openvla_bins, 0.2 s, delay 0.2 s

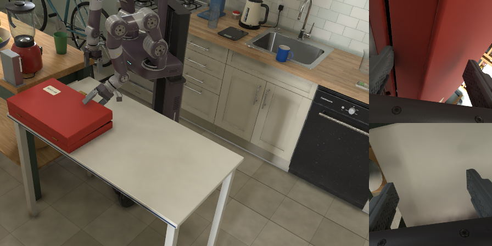R -530 -321 2259, -12 81 58, 80 42 -42, 92. L -486 -94 2021, -73 68 3, -32 -30 -90, 94. Base. Camera 2048, 12 -81 -58

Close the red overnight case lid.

128 128 128 128 128 128 250 128 127 128 128 128 128 255 128 128 128
